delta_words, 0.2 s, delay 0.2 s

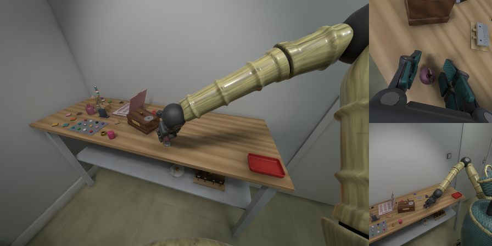R -94 408 479, -26 81 52, 90 0 44, 47. Head -2 35. Camera 468, 0 57 82, 100 0 0

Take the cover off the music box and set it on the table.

R left 11 up 72 away 10 tipaway 1 cw 1 tipleft 1 open 3
